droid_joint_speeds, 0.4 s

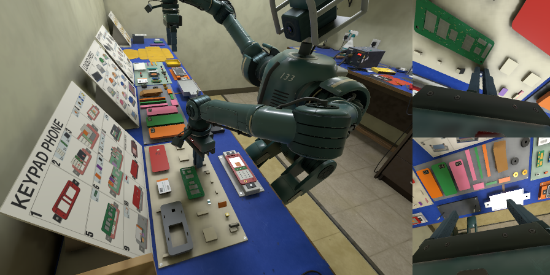R joints 152 49 -131 83 -55 105 -156, 433 -348 280, 0 0 -100, 0 -100 0, 110. L joints 109 34 -113 106 -77 74 -96, 436 125 12, -1 0 -100, 29 -96 0, 8. Torso joints 247. Base. Camera 580 596 480, -27 -76 -59, -95 30 5

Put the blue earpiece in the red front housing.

[0.00, 0.00, 0.00, 0.00, 0.00, 0.00, 0.00, 0.00, 0.08, 0.05, 0.06, 0.11, 0.06, 0.08, -0.01, 0.94, 0.000, 0.000, 0.000, 0.000]
